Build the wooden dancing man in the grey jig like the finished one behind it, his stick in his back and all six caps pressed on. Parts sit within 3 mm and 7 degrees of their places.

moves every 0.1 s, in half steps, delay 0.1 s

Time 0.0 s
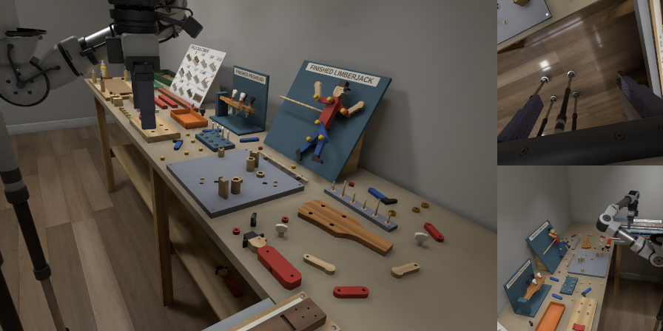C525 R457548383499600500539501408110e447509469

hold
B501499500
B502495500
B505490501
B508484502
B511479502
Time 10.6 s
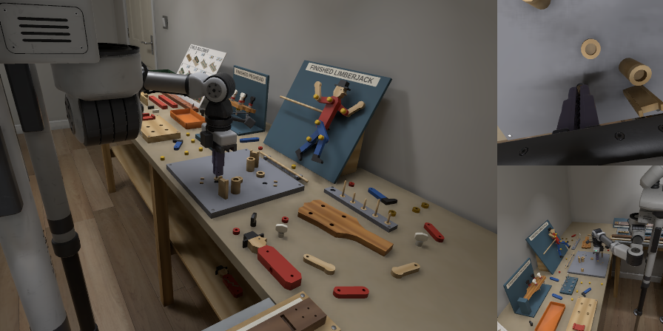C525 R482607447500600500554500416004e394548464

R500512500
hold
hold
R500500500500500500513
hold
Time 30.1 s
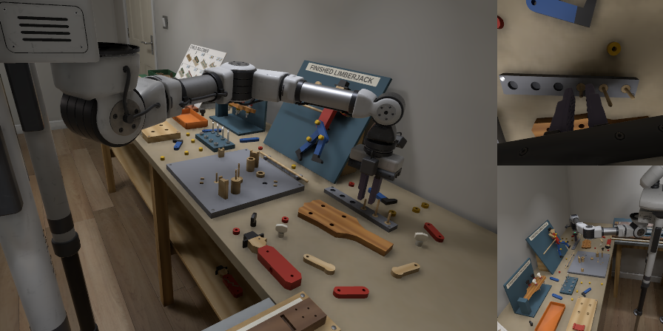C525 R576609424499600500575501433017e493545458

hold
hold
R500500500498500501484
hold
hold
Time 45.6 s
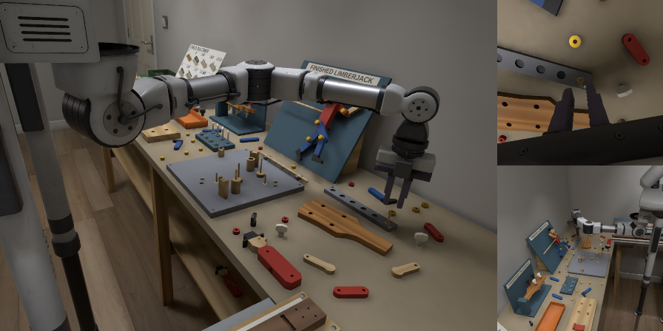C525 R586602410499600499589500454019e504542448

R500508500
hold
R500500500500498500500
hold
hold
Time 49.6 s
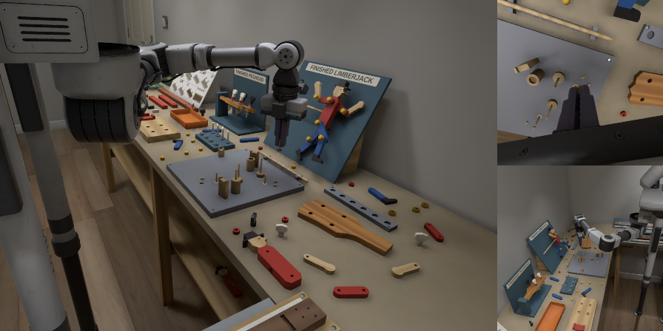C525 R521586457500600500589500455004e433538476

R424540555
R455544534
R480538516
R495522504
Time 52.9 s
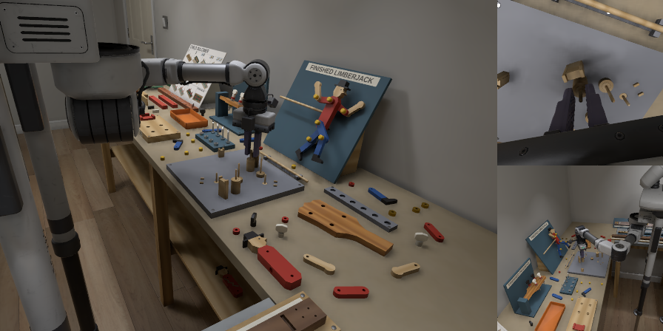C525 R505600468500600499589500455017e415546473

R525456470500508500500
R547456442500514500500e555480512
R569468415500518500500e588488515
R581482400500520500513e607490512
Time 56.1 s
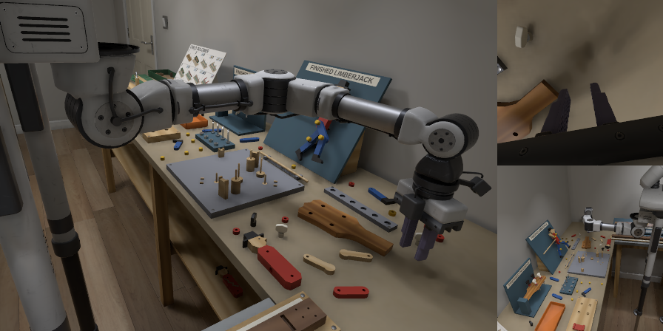C525 R580605374500600500525500403030e515545435

R439506520500560500500
R456520514503542501500
R479524508501522502500
R494518502
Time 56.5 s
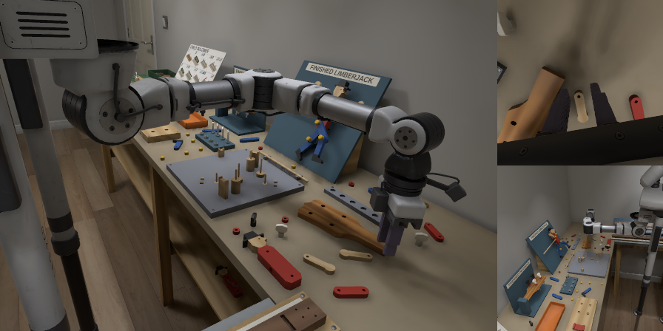C525 R570607377500600500491500400030e509546443

R498508501500502500500
hold
hold
hold
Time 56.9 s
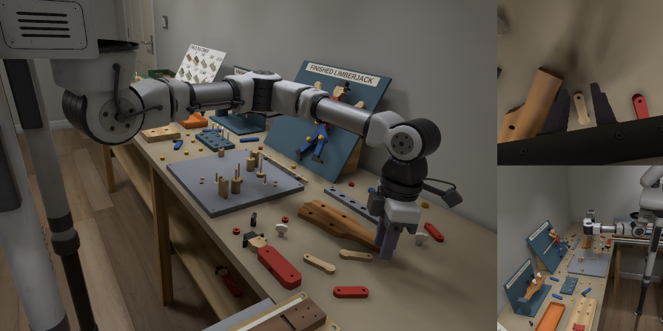C525 R569609377500600500489500401030e508547444

R501488502
R494478502
R472480510500504500500
R450496516500506500500
R458512513500506500500
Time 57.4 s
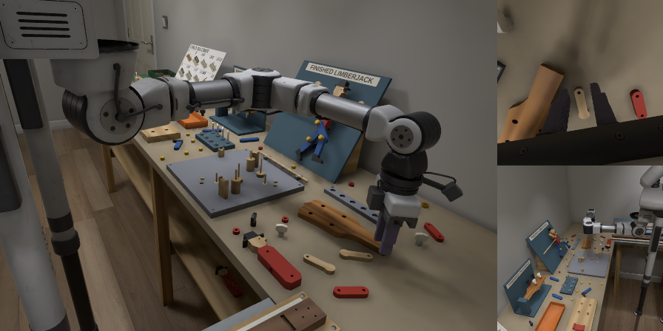C525 R567605378500600500488500401030e507545445

R479522506
R494518500
R498508501
hold
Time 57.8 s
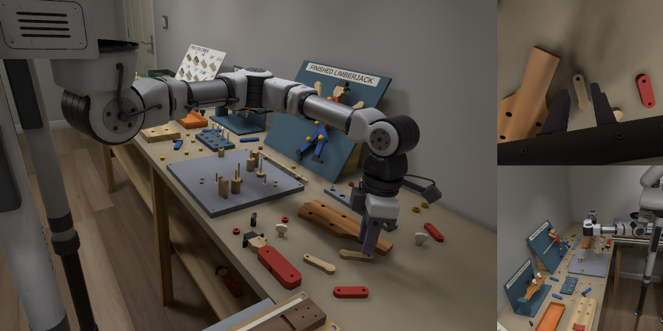C525 R562608379500600500486500401030e504547449

hold
hold
R501514502
R501526502
R501536502
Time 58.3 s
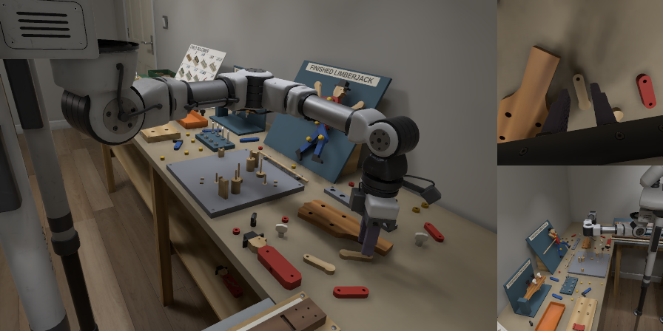C525 R562609380500600500486500401030e504547449

R500532500
R499520498
hold
hold
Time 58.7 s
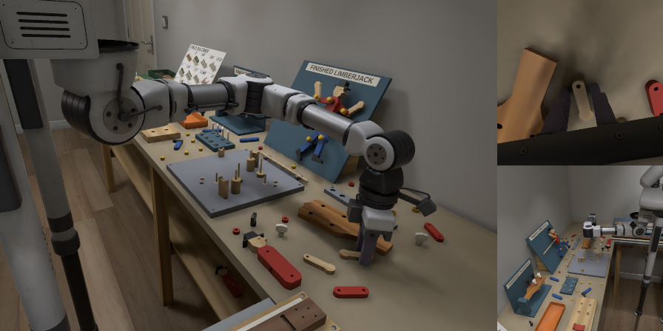C525 R562615380500600500486500401030e504550449

R500500500501500502471
hold
hold
hold
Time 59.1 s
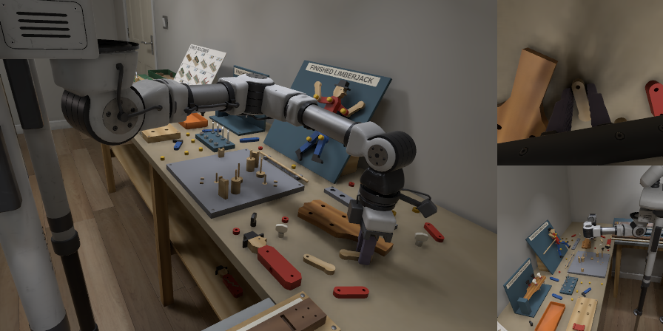C525 R562615380499600500486500401015e504550448

hold
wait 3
R500484500
R500466500
R498432505499496498500
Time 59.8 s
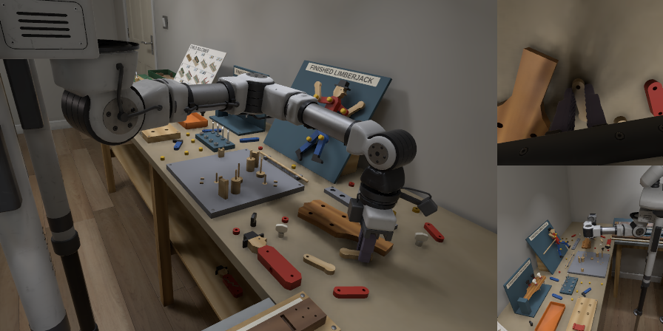C525 R562613380500600500486500401015e504550448

R493406509498486501500
R482394528498464501500
R473404542500442500500e464454530
R465440555500426500500e451474541
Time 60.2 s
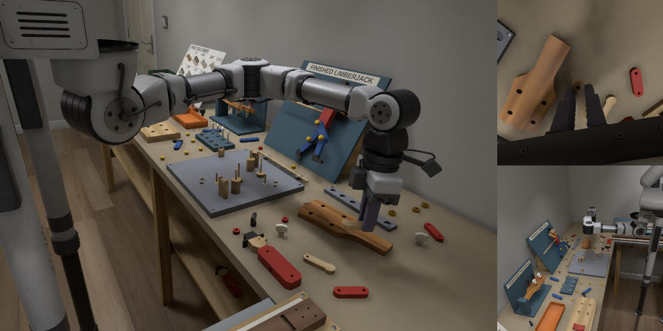C525 R559593385500600500508500400015e499539453

R461474561499420503500
R459496564499416503500
R459500564501416502500
R459500564500416500500
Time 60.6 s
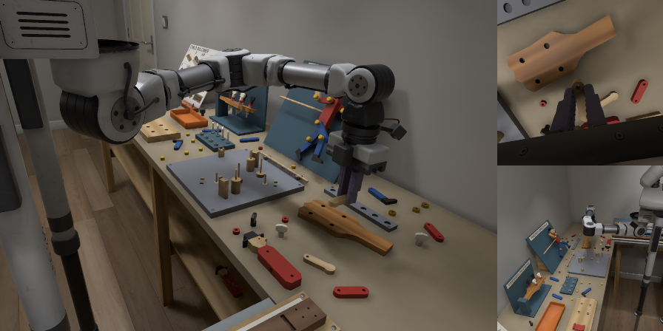C525 R551590395500600499555500417015e491537459

R461500563500416500500
R461500563500414500500
R459502564501414502500
R459502564500416500500
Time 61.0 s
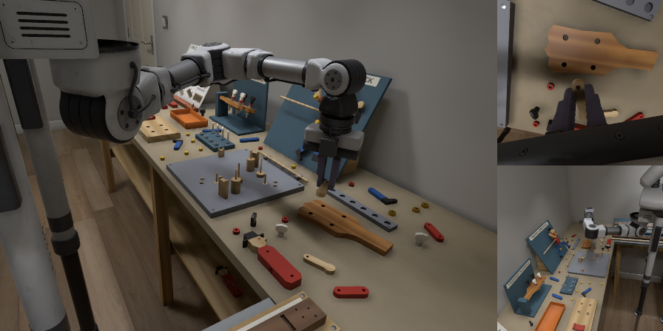C525 R543590408500600500592500461015e478535467

R459500564500416500500
R459500564500416500500
R459500564499416503500
R459500564498416501500
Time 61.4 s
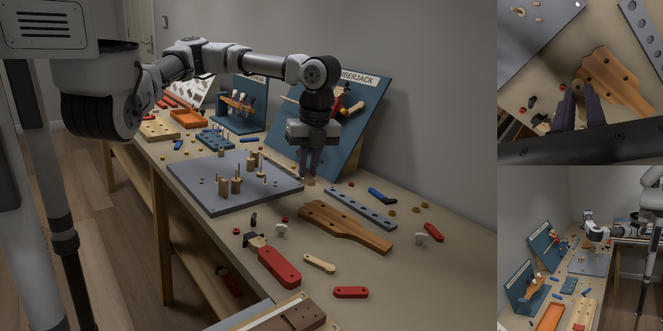C525 R535590421500600500598500519015e463533472

R459500564500414500500e428498513
R459500564500414500500e431494508
R461502563501416502500e433494508
R459504564501416502500
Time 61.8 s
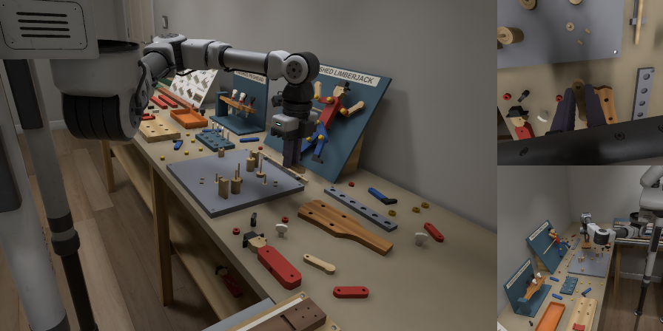C525 R526590435500600500565500576015e445531475

R461510561500418500500
R463532556500426500500
R470552547500438500500
R483556530500460500500
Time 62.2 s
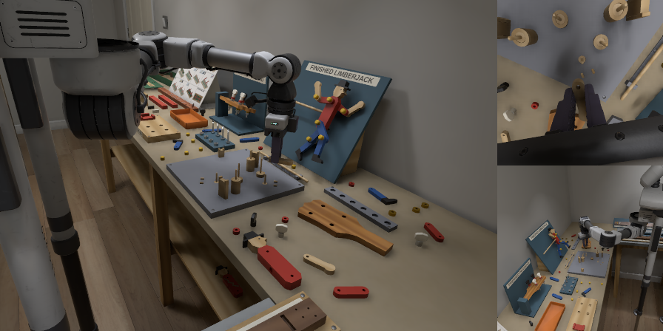C525 R519594445499600499524501597015e436531475

R494544513
R499524503
hold
R500500500500500500500
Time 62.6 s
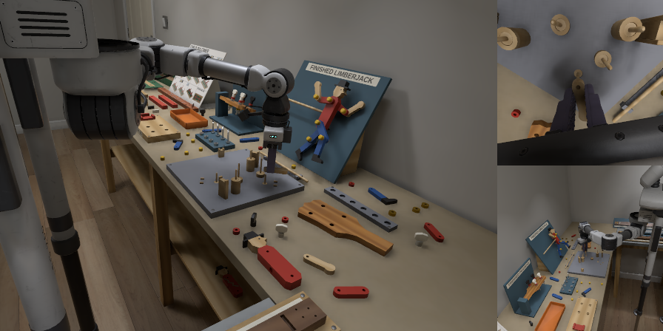C525 R518602448500600499512501599015e432535476

hold
R500500500
R499506498
R497518499
R497528499
R498534501
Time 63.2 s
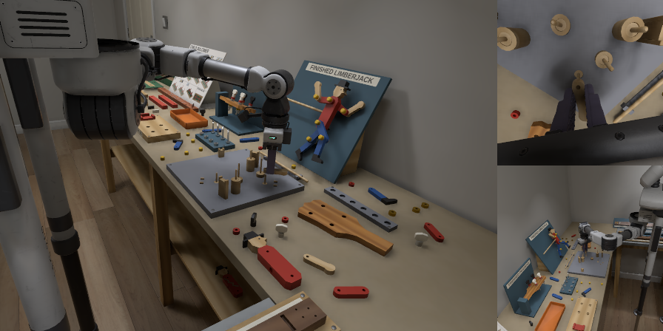C525 R518603448500600499512501599015e432536476

R500534500
R500532500
R500522500
R500512500
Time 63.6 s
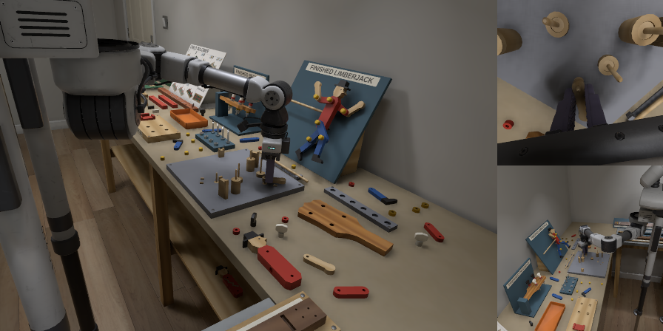C525 R517610448500600499512501599015e433539476

hold
hold
R500500500500500500511
hold
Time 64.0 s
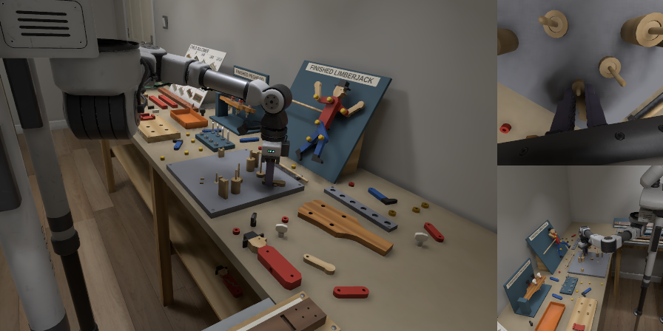C525 R517611448500600500512501599015e433539476

hold
hold
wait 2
R500484500
R502464499
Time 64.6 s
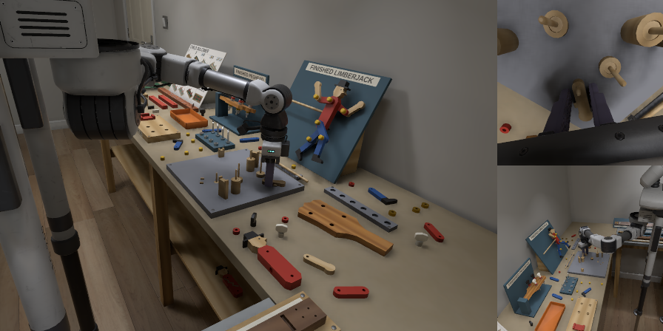C525 R517611448500600500512501599026e433539476

R513432495500504500500
R529410487500512500500
R562412471500526500500
R592432454500540500506
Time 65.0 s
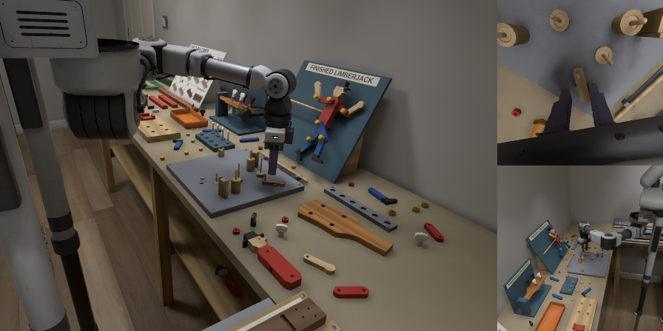C525 R521597446500600500517500599026e438531475

R615462443500550500500
R625484439500554500500
R625498439500554500500
R627500441502554499500
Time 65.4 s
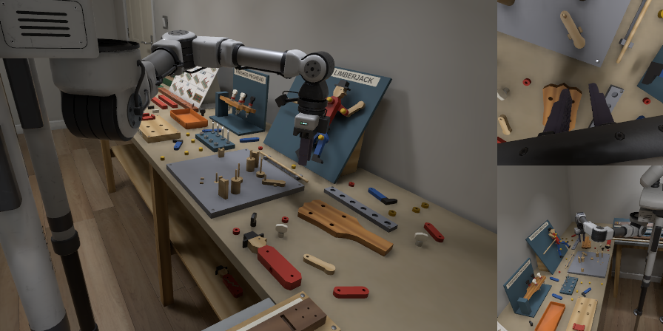C525 R541590437499600499545501589031e458530473

R627500441501554497500
R627500441501554497500
R627502441499554498500
R627502441501554497500
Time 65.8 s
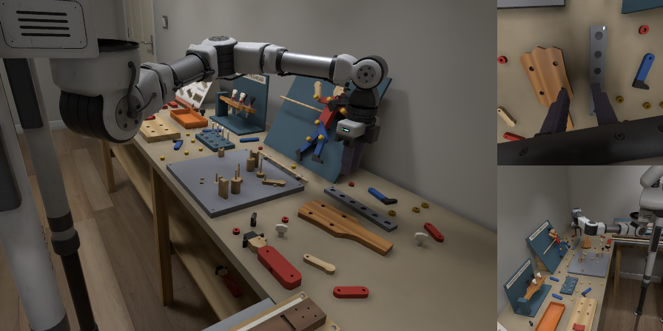C525 R566589425499600500575501567032e485531463

R627502441501554497500
R627502441501554497500
R624516442501554497500
R617536447501550497500
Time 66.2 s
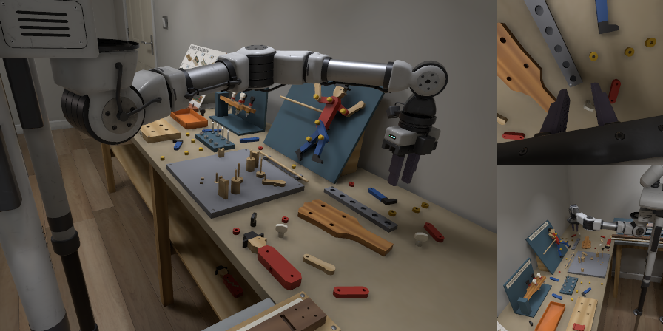C525 R592590413499600499594501534032e507534444

R590568461501538497500
R559586476501526497500
R529582492
R513556500502504499500
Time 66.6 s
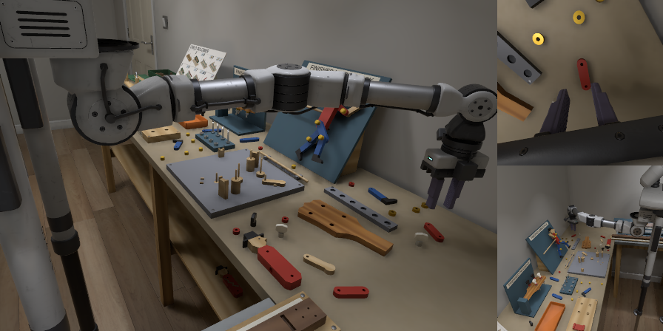C525 R610601404499600499600501507032e522541422

R503528503
R501510502
hold
hold
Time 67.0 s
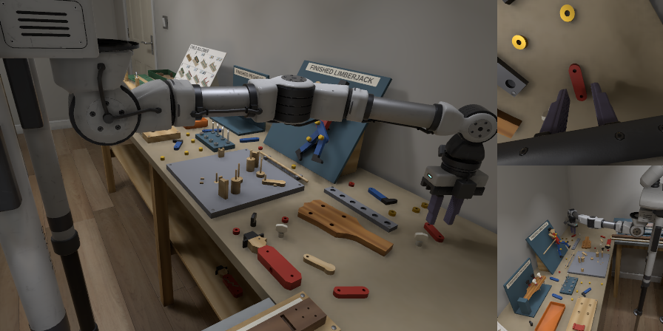C525 R611609404499600500600501505032e523545419

hold
R498516501
R496530501
R496540501498500501500
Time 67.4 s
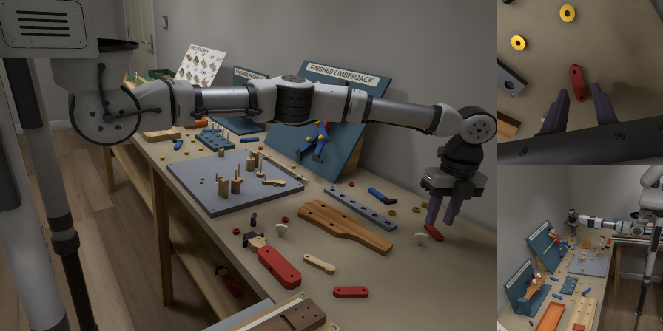C525 R611610404500600500600500505032e523545420

R498536501
R500522500
R499508498
hold
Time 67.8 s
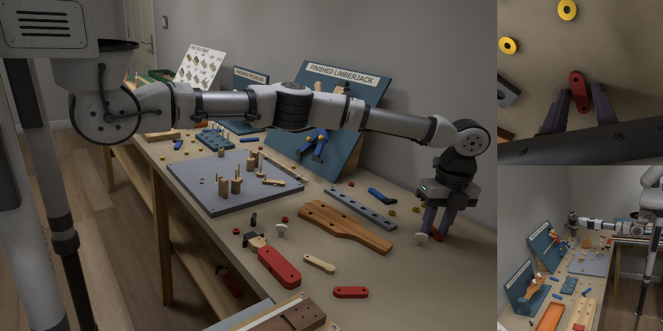C525 R611616404499600499600501505032e522549420

R500500500500500500469
hold
R500500500
hold
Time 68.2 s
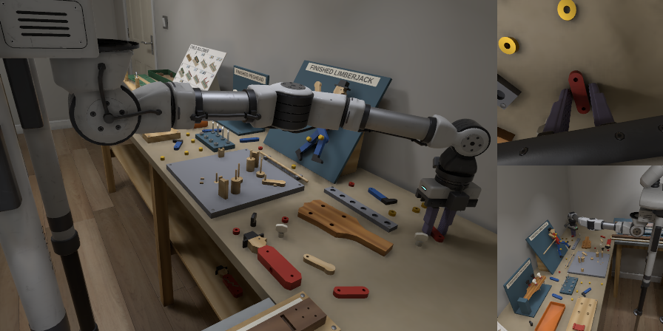C525 R611616404499600499600501505019e522549420

hold
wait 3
R500484500
R498464501
R491430505
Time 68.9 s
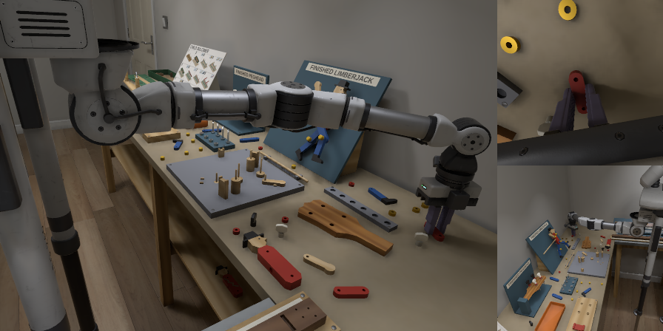C525 R611614404499600499600501505017e522549420

R480406509500498500500
R453398524500496500500
R425410538500496500500
R398440554500494500500
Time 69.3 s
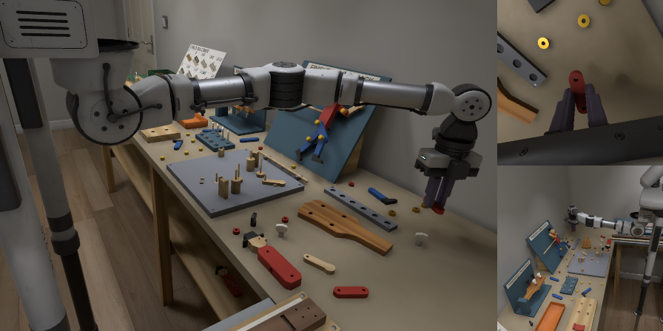C525 R604597407500600500600500507017e519540428

R384468562501492502500e407484617
R378490564499492503500e399496609
R377500564499492503500
R375504567499492503500
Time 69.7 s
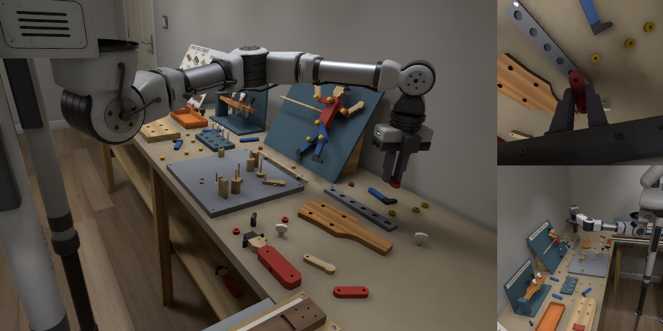C525 R582590419501600500599499512017e501535451

R373504566499492503500
R375502565499492503500
R375502565500492500500
R377502564500492500500
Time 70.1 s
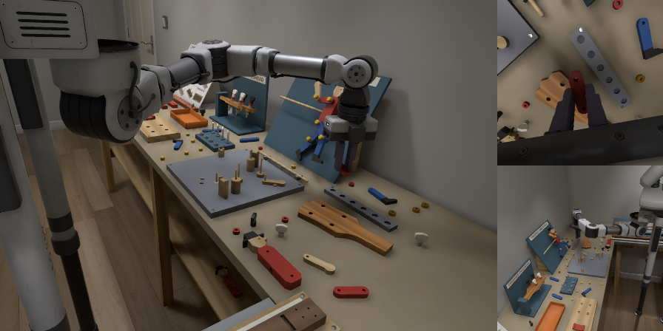C525 R557590432501600500599499517017e477534467

R375502565501492502500
R375502567499492503500
R377504566499492503500
R384508562498494501500
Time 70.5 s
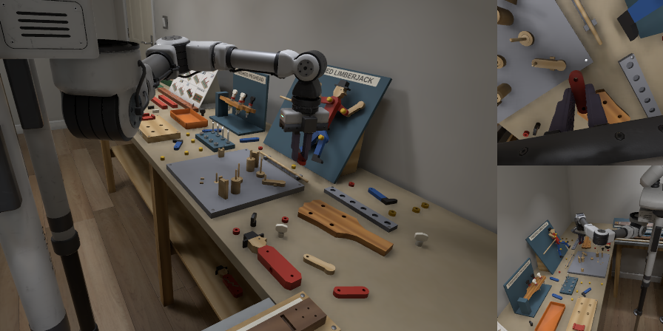C525 R529590446501600500597499523017e443533475

R396514553501494502500
R430522536
R463526520
R488518507
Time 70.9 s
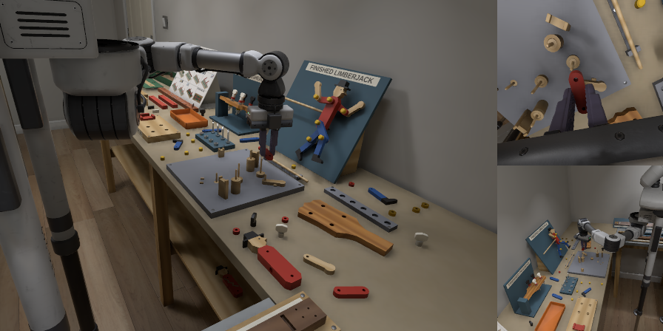C525 R514593453501600500597499526017e427535475

hold
R500500500
hold
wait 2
R499510498
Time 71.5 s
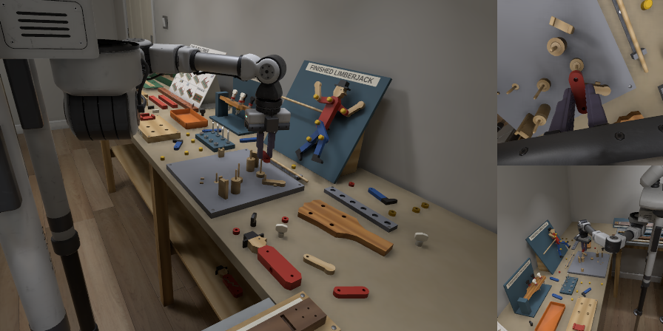C525 R513595454500600500597500526017e426536475

R499520498e501520502
R499528498497500499500e496524501
R500530500e498520501
R500530500e498514501
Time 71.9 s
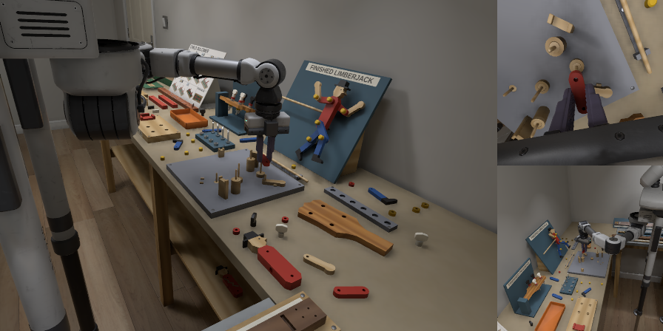C525 R513598454501600500597499526017e425539475

R500530500e498516501
R500532500
R500530500
R500526500
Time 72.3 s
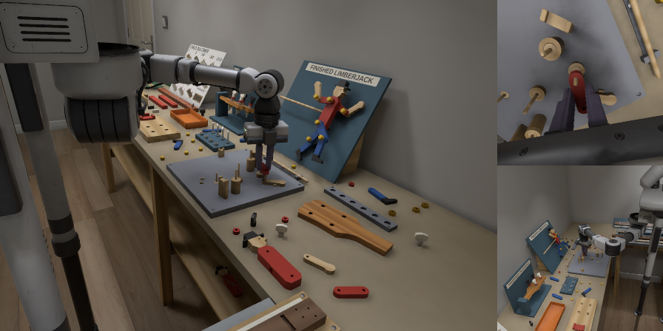C525 R513604454501600499597499526017e425542475

R500524500
hold
R500506500
hold
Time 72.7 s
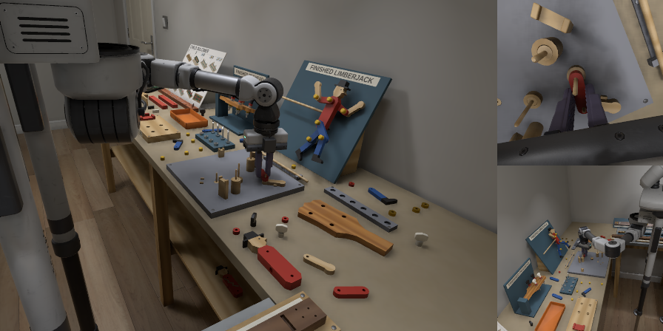C525 R513609453501600499597499526017e425544475

hold
R500500500500500500511
hold
hold
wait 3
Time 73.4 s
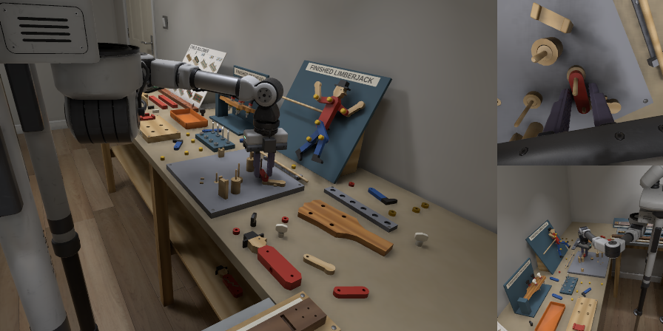C525 R513609453501600499597499526028e425544475

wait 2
R500486500
R504466501
R521434499501498502500
R543416495
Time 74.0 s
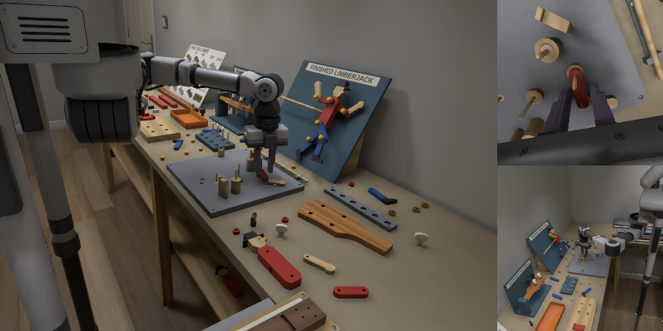C525 R514604454501600499597499526028e425543475

R581422489500496500500
R615446488500494500504
R635472485500494500500
R639490483500494500500
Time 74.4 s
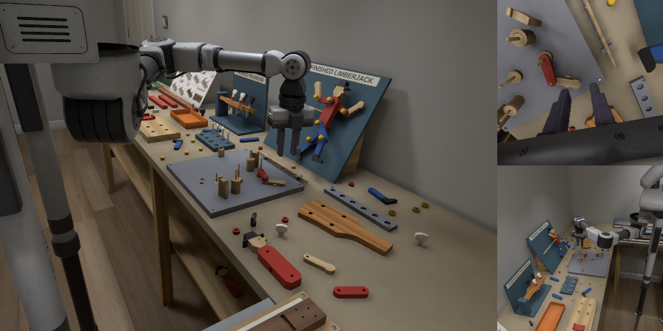C525 R531591452500600499596500529028e441535476

R639498485502492499500
R640500487501492497500
R642500486501494497500
R639504485501494497500
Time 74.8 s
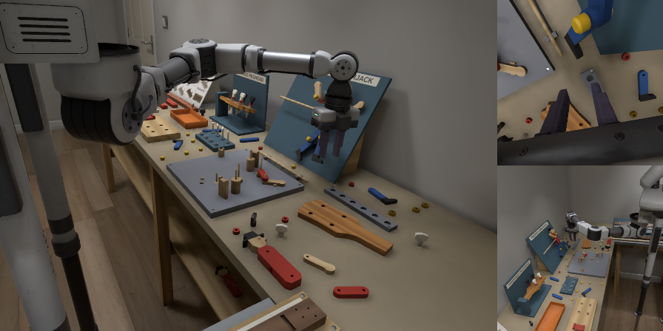C525 R559590449500600499594501534032e468534470

R638518486502494499500
R629538487502494499500
R603566490501494497500
R571588495501496497500
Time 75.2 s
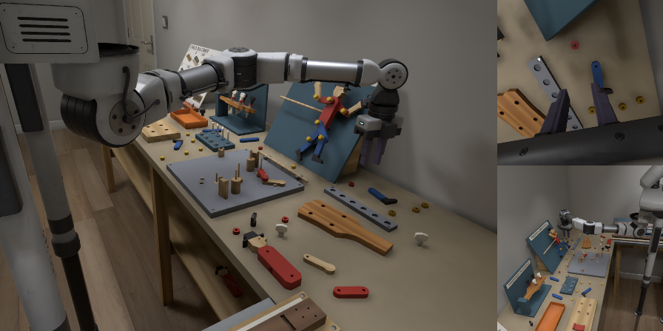C525 R586595446499600499593501538032e494536457

R537580501
R514558503
R501528502
R499512503
